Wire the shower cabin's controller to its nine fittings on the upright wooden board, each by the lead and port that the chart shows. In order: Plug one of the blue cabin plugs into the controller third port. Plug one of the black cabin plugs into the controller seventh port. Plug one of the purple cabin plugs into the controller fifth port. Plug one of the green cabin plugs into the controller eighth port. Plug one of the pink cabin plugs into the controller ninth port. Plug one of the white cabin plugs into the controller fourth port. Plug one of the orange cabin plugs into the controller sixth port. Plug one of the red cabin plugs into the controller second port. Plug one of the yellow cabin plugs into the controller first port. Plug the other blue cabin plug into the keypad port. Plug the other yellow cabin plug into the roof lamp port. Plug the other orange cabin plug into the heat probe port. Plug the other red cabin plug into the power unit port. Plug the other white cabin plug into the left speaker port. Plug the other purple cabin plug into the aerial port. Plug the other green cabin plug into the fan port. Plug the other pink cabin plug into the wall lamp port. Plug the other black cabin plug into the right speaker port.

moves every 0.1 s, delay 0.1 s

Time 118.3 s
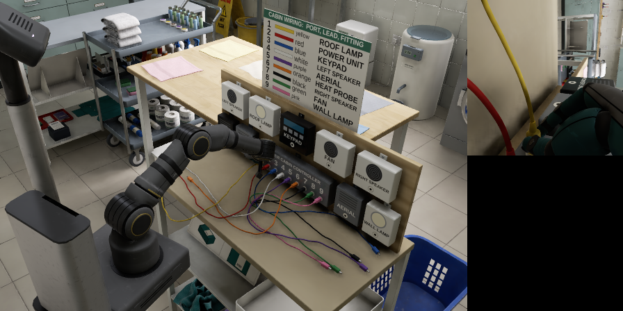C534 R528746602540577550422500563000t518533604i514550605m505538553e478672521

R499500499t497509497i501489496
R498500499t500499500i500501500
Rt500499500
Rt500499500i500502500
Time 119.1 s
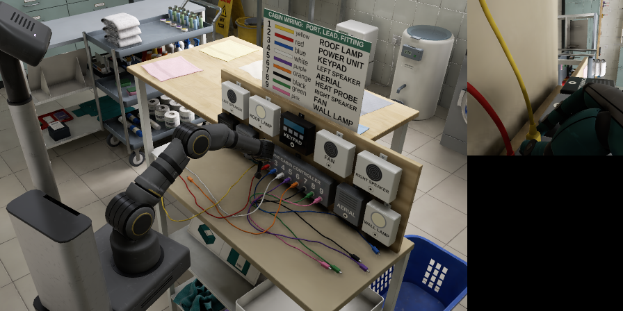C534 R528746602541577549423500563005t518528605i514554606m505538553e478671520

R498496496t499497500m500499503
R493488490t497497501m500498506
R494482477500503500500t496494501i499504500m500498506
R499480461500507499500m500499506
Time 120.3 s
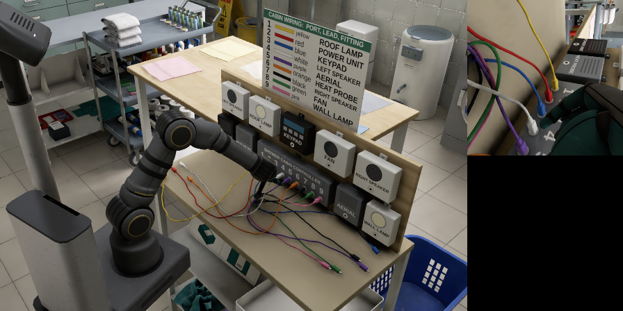C534 R545735555564572528455506589027t513512605i513567606m506536562e470650500

R546500429499521496500t500497500i500502500
R551503432499521496500t500493500i500507500
R556506436499520496500t500496500i500503500
R560509440500519495500t500491500i500508500
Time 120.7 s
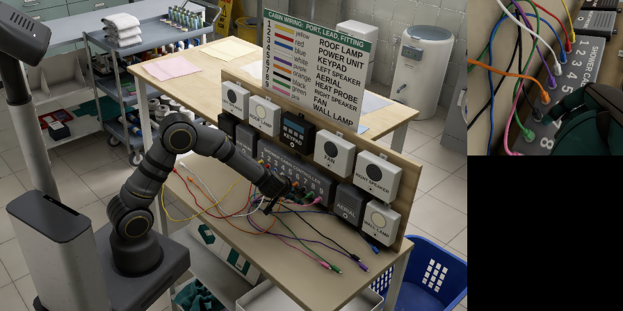C534 R561736533571569511477508597035t512507605i512573606m506536562e474652496

R563511443500519495500t500488499i500511499
R564512445499518495500
R565513446499519496500
R565514446499518496500t500498500
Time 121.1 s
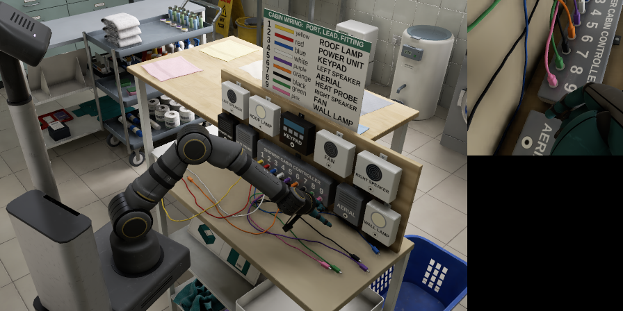C534 R583739515575566496498509600051t512496604i512583605m506536562e485660495

R561519454500516496500
R553528468500513496500
R540533483500509497500
R526532497
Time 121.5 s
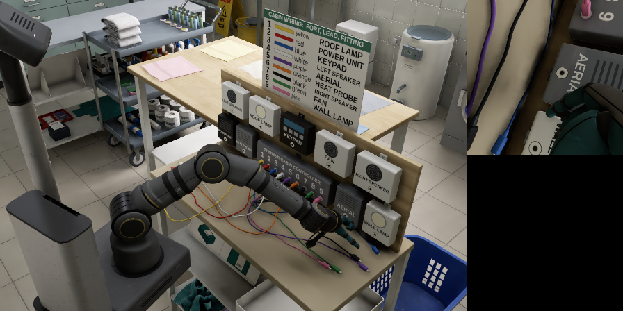C534 R599746503576564485512509599052t512495604i512584605m506536562e494671493

R514524503
R506514504
hold
hold
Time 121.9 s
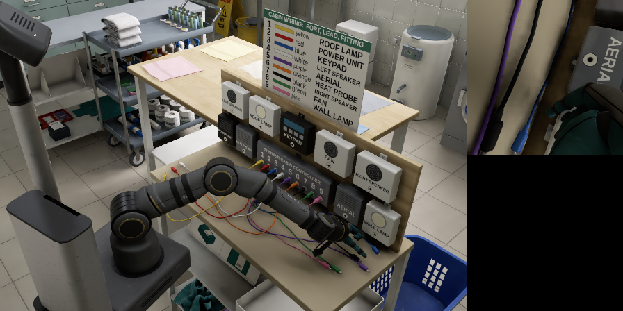C534 R604753503576563483515508598052t512495604i512584605m506536562e499681492

hold
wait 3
R499499501
hold
hold
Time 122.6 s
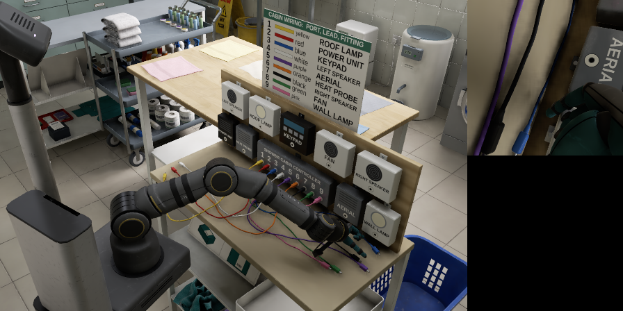C534 R604753503576563483515508598052t512495604i512584605m506536562e499681492

hold
hold
R509506501
R517512501
R522515501
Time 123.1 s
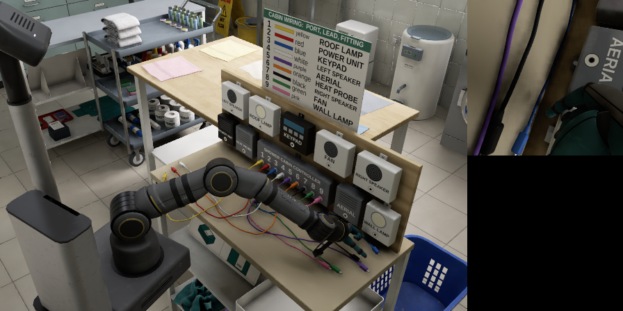C534 R605754504576563483515508598052t512495604i512584605m506536562e499681492

R520513501
R514510500
R508508500
R502506501
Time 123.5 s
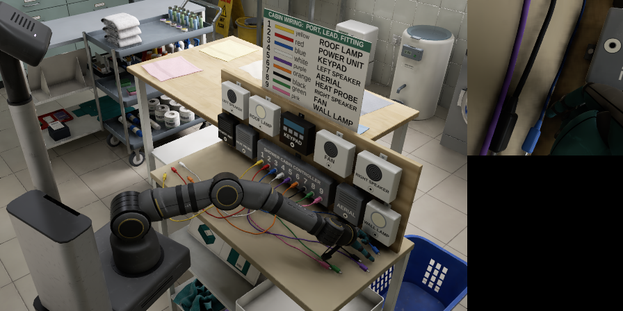C534 R612759504576563483515508598052t512495604i512584605m506536562e503693490

R498503503
R491501506499500500500
R484499509497500500500t500503500i500496500
R475497509494500501500t500509500i500490500
